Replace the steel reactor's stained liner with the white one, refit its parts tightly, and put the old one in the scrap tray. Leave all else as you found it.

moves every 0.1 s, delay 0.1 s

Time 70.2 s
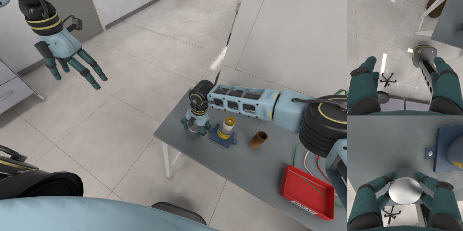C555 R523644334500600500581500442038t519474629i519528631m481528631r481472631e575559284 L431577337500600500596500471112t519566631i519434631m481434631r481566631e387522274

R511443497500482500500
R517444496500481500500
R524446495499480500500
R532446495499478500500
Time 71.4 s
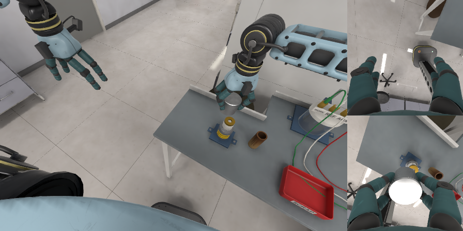C555 R548597331500600500600500505038t519474629i519528631m481528631r481473631e597537272 L431577337500600500596500471112t519566631i519434631m481434631r481566631e387523274

R517521496500478499500
R510538497500478499500
R505543497500482500500
R502538498500486500500
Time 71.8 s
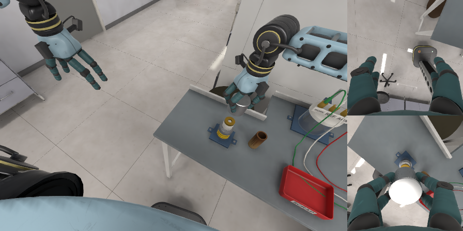C555 R554600330500600500596500529038t519474629i519528631m481528631r481473631e601540269 L431577337500600500596500471112t519566631i519434631m481434631r481566631e387523274

R501524498500491500500
hold
hold
Ri500444457
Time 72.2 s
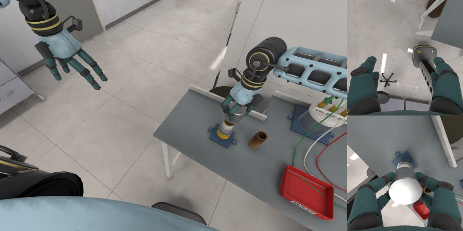C555 R554611330500600500591500540038t519474629i519528631m481528631r481473631e601544270 L431577337500600500596500471112t519566631i519434631m481434631r481566631e387523274

hold
hold
R501506499
R500514499
R500524498e497507503
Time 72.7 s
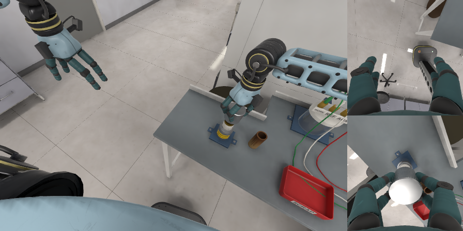C555 R554611330500600500591500541038t519474629i519528631m481528631r481473631e601545270 L431577337500600500596500471112t519566631i519434631m481434631r481566631e387523274

R500529498
R501530498
R501527498
R501522498
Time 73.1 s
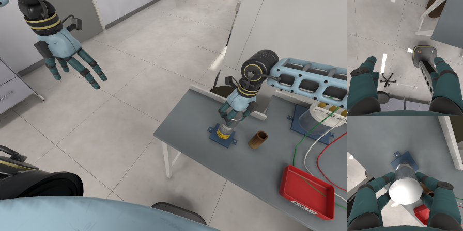C555 R554619330500600500591500541038t519474629i519528631m481528631r481473631e601547271 L431577337500600500596500471112t519566631i519434631m481434631r481566631e387522274

R500516498
R500510498
R500504499501504501500
R501501499501523501500
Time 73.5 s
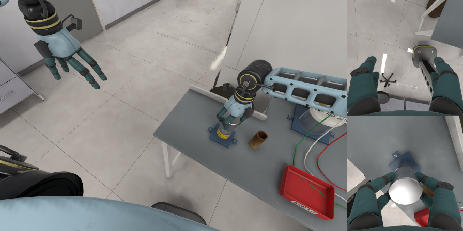C555 R554626330500600500591500541038t519474630i519527631m481528631r481472631e600550272 L431577337500600500596500471112t519566631i519434631m481434631r481566631e387522274

R501501499500545501500
R501501499500564501500
R501501499500573501500
R501501499501576501500
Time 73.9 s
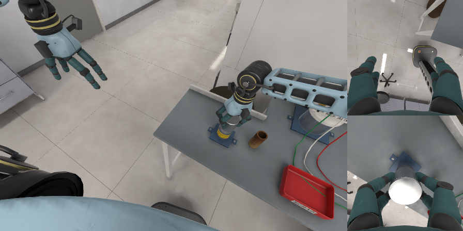C555 R555626330500600500600500506038t519474630i519527631m481528631r481472631e600550272 L431577338500600500596500471112t519566631i519434631m481434631r481566631e387522275

R501501499501577501500e500498500
R501501498501578501500
R500501499501578501500
R500500499501578500500t499537481i501445457m501445457r501555458
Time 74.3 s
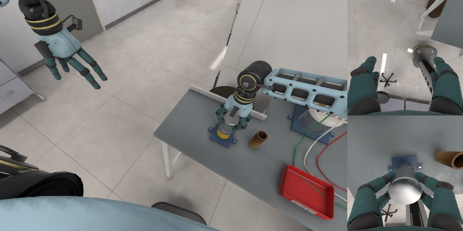C555 R555626330500600500573500431038t519474630i519527631m481528631r481473631e600550272 L431577338500600500596500471112t519566631i519434631m481434631r481566631e387522275

R500500499501577500500
R500500499501577500500e498498502
R500500499501577500500
R500500499501578500500
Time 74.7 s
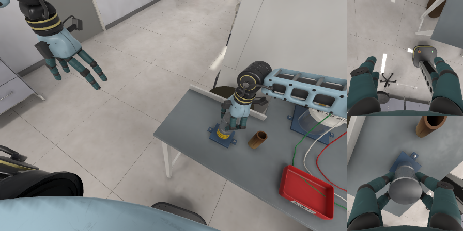C555 R554627330500600500488500401038t520474630i519527631m481528631r481472631e600549272 L431577337500600500596500471112t519566631i519434631m481434631r481566631e387522275

R500500499501578500500e498495501
R500500499500578500500
R500500499500577500500
R500500499500577499500
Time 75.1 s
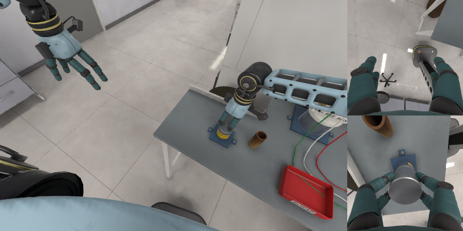C555 R554626330499600500419499442038t520474630i519527631m481528630r481472631e600548272 L431577338500600500596500471112t519566631i519434631m481434631r481566631e387523275

R500500499500577499500
R500500499500578499500
R500500499500574500500
R500500499500555500500
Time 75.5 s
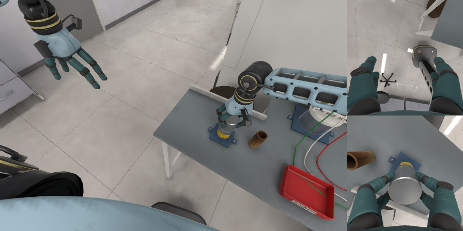C555 R554626330499600501401499510038t520474630i519527631m481528630r481472631e600547272 L431577338500600500596500471112t519566631i519434631m481434631r481566631e387522275

hold
R500500499499514500500
hold
hold
